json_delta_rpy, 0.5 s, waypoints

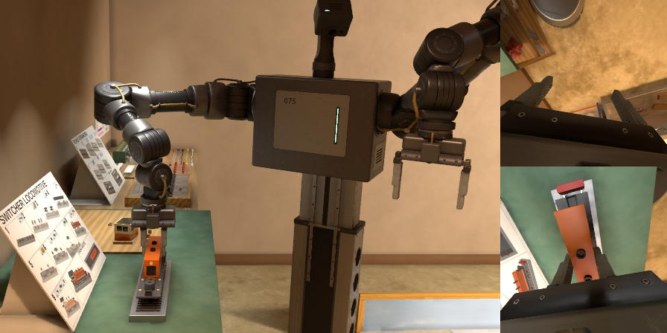R 435 -304 92, -1 0 -100, -55 83 0, 38. L 440 366 349, 0 0 -100, 0 100 0, 110. Base. Camera 1477 489 605, -88 -44 -21, -45 89 4

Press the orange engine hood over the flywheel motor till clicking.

{"right": {"position": {"x": -1.0, "y": 0.7, "z": -6.5}, "rotation": {"roll": -0.1, "pitch": -0.2, "yaw": -0.1}, "grip": 0.24}, "left": {"position": {"x": -0.3, "y": 0.7, "z": -0.1}}, "base": {"forward": 0.0, "left": -0.1, "turn_left": 0.0}}
